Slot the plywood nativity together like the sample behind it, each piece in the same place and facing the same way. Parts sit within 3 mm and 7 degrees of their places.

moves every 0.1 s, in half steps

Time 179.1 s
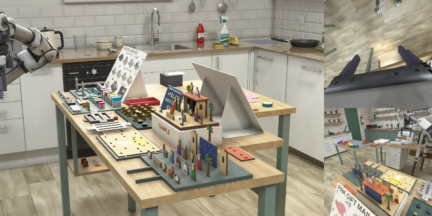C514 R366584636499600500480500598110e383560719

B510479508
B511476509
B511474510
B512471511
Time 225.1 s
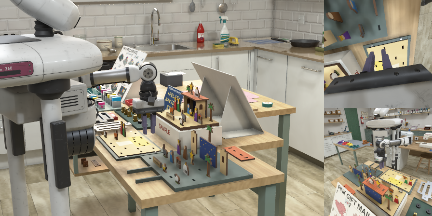C514 R488633681500600499407500462020e398586671

R569508419
R567510419
R564512423
R556516430
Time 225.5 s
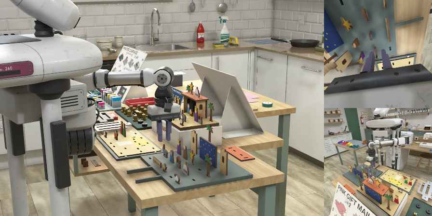C514 R502635663500600499407499462020e412583675

R537522453
R517526478
R506518493
hold
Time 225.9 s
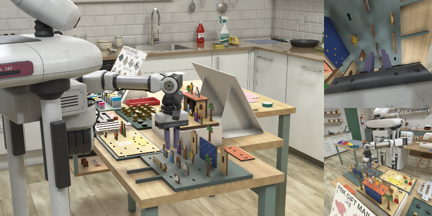C514 R507640657500600499407499462020e418584676

hold
hold
R498516501
R500532500
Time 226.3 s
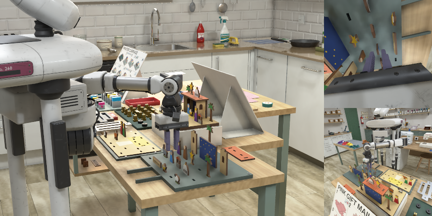C514 R507642657500600499407500462020e418585676

R500538500
R500532500
R500520500
hold
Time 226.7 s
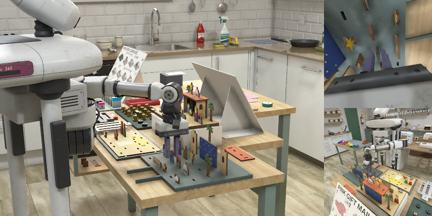C514 R507648657500600499407500462020e418588677

hold
R500500500500502500480
hold
R500500500500500500500
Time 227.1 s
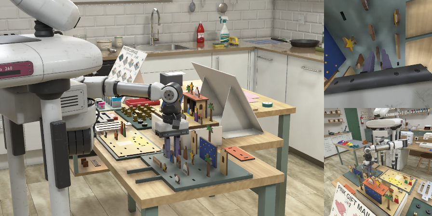C514 R507648657500600499407500463020e418588677

hold
hold
hold
R500496500
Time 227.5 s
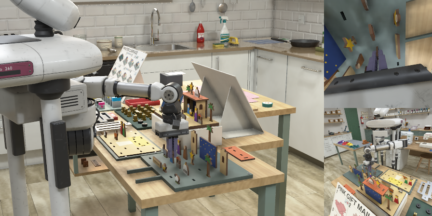C514 R507648657500600499407500463005e418588677

R500482500
R498464501
R495442509
R488430520
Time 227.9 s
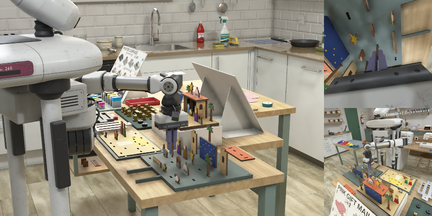C514 R506638658500600499407500463005e417585676

R475440546
R462460571
R453482588
R448498592
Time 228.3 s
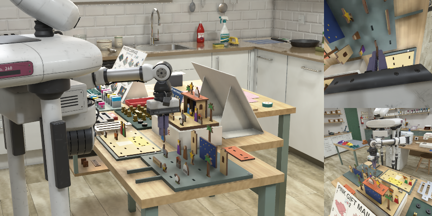C514 R498631673501600498407500463005e409583674

R448506592
R448510592
R448512592
R448512592
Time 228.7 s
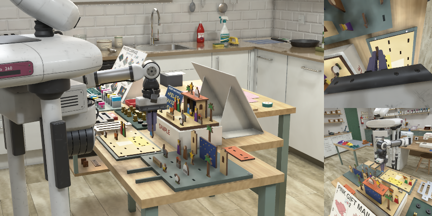C514 R487633693501600498407500463005e401587672

R448510592
R448510592
R448512592
R449514589
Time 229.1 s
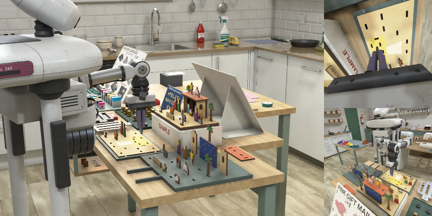C514 R477636712501600498407500463005e397590671

R454526583
R462536571
R477540544
R490534519
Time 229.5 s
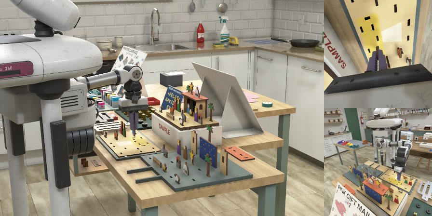C514 R470643725501600498407500463005e397594672

R498520505
R500508500
hold
hold
R500502500
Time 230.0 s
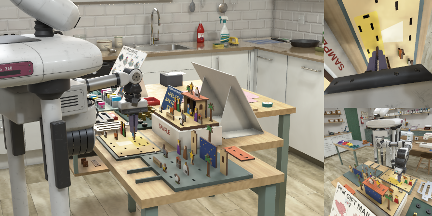C514 R470645725501600499407500463005e397595672

R500504500
R500506500
R500508500
R500512500
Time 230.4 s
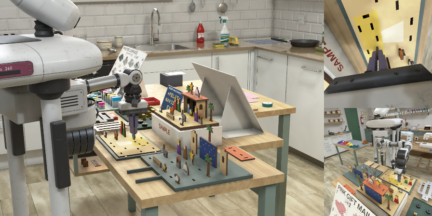C514 R470646725501600499407500463005e397596672

R500514500
R500516500
R500514500
hold
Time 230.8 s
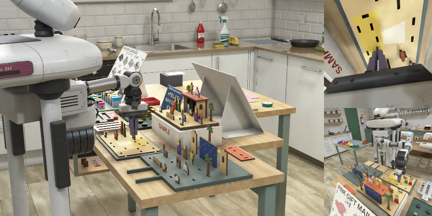C514 R470648725501600499407501463005e396597672

hold
R500506500
R500502500500500500514
hold
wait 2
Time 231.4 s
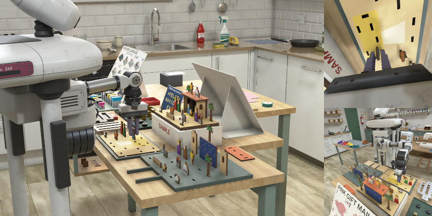C514 R470648725501600499407501463019e396597672

hold
hold
R500496500
R500480500
R500460500
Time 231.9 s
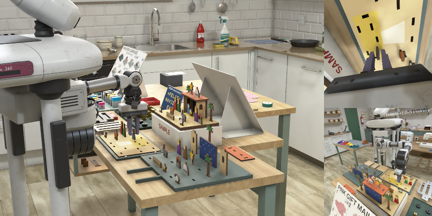C514 R470647725501600499407501463019e396596672

R502438499
R503428492
R511440468
R519464441
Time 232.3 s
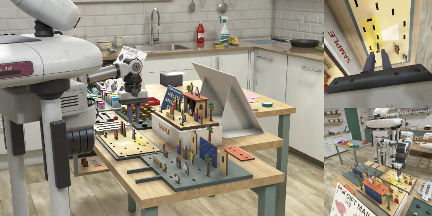C514 R471634722501600499407501463019e397589671

R529490417
R532508403
R535516398
R534518396
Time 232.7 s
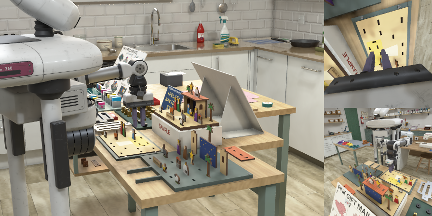C514 R477633703501600499407501463019e394588669

R534518396
R534518396
R536518397
R535518398498500501500
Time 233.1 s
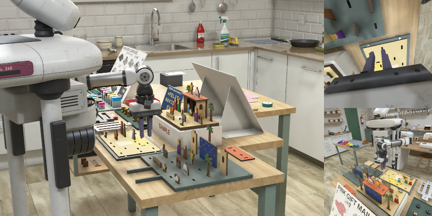C514 R484637681501600499407500463019e394588669

R535518398
R535518398
R533520400
R530524413
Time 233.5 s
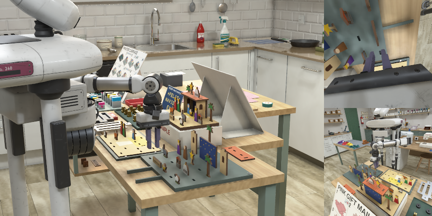C514 R491641660500600499407500463019e401586672

R519528441
R510528470
R503518490
R501508497
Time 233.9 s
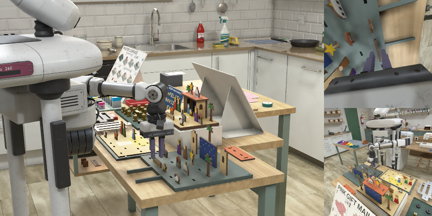C514 R493646651500600499407499463019e406587674

hold
hold
R501510502
R500520500
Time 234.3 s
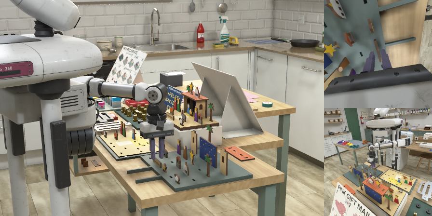C514 R494647651500600499407499463019e406588674

R500524500
R500520500
R500512500
hold
